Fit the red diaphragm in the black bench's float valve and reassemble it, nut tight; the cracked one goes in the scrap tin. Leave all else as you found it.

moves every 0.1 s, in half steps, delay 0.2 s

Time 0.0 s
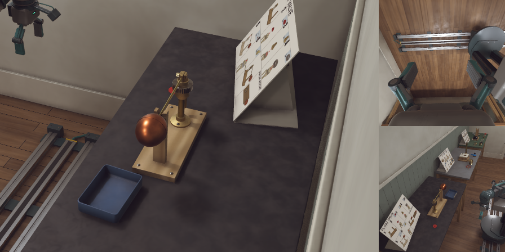C539 R405733625500600500469500405096e391685607

hold
R506498499
R517496495
R541490488
R565482478
R592474469
R612470464
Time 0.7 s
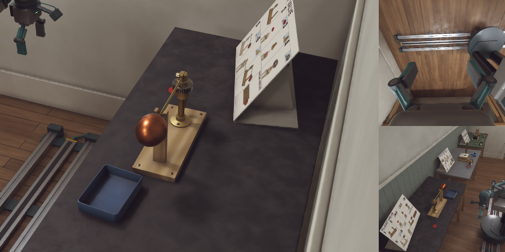C539 R410731624500600500469500405096e395684606

R625466460
R631466459
R633464457
R635466457
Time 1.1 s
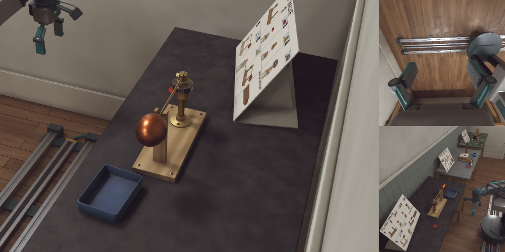C539 R429726618500600500469500405096e412679602

R635466457
R635466457
R633466457
R633466457
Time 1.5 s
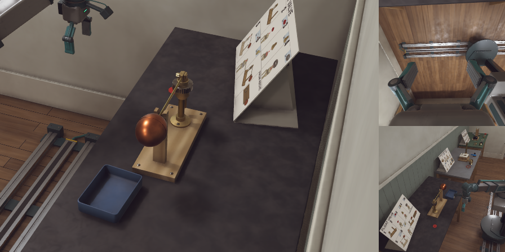C539 R448722612499600500469500405096e432673597

R635466457
R635466457
R635466457
R635468457
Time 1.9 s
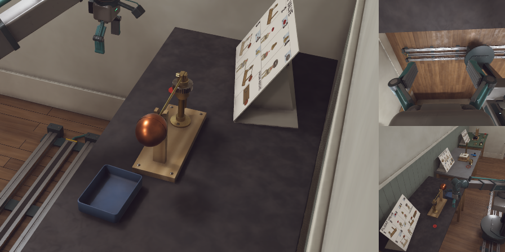C539 R469716605500600500469500405096e452668592

R633470457
R631472457
R617476462
R600482466
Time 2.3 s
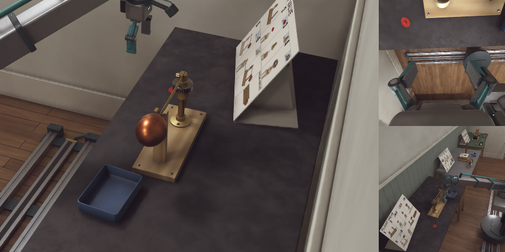C539 R491711598500600500469500405096e473663587

R573490476
R548498484
R527502492
hold
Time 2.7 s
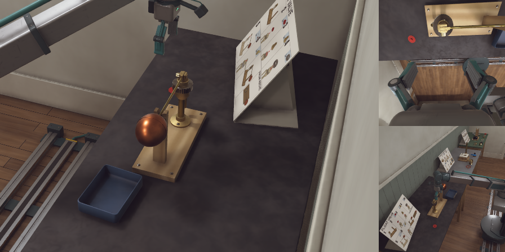C539 R506708593500600500469500405096e486660583

hold
hold
hold
R504510497500500500460
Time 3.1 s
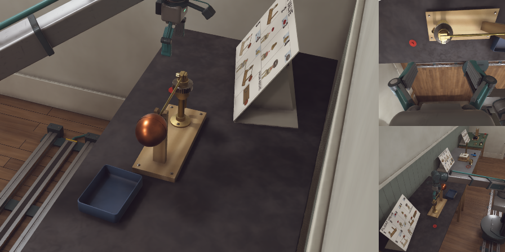C539 R509708592500600500469500405096e487661583

R507526495500500500460
R511554490500500500460
R512576488500500500460
R510582488500500500460
R507578493500500500465
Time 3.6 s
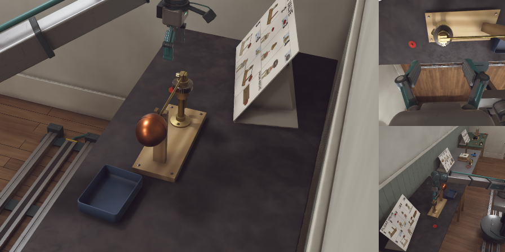C539 R510713591500600500469500405071e488667582

R502558498
R500540500
R500522500
R500512500
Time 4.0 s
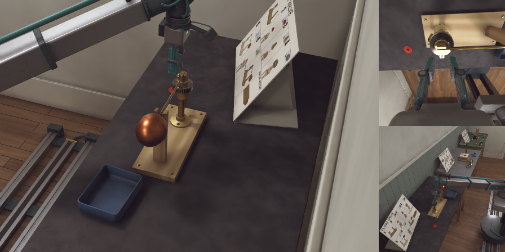C539 R511726590500600500469500405029e489676581

R500506500
hold
R500502500500500500471
hold
